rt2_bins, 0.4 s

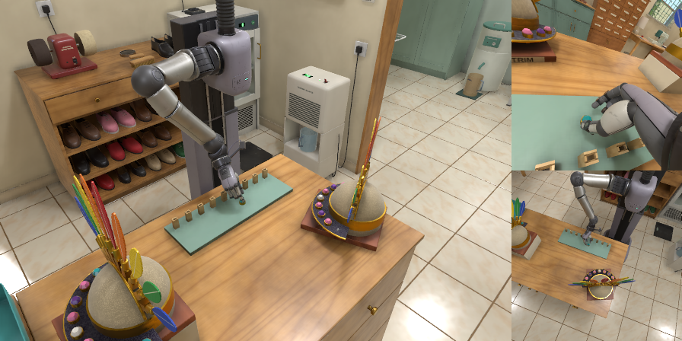R 398 -250 51, 27 33 -90, 78 -62 0, 17, tips 12 19 105, 13 60 106, 5 37 62, -8 34 55. Base. Camera 1130 -860 839, -60 55 -58, 68 73 -1

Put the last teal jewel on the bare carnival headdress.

0 128 128 128 128 128 128 202 128 128 128 128 128 128 128 128 128 128 128 128 128 128 128
